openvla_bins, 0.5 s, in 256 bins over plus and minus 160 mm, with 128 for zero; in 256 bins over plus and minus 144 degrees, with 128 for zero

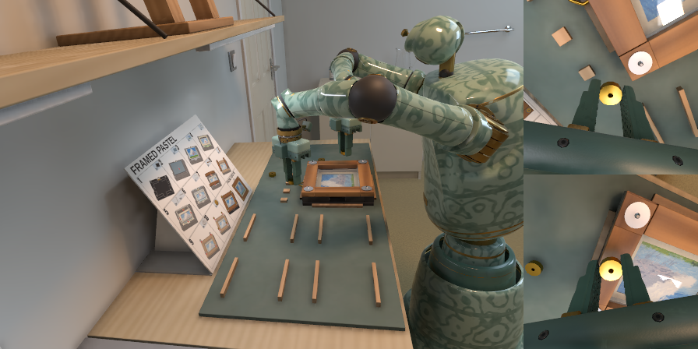R 272 -78 1222, 9 92 39, 39 33 -86, 24. L 89 12 1065, 10 92 39, 60 26 -76, 24. Base. Camera 531, -10 -91 -40

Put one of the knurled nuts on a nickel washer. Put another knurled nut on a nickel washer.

139 134 121 127 122 126 36 128 128 128 128 128 128 36 128 128 128
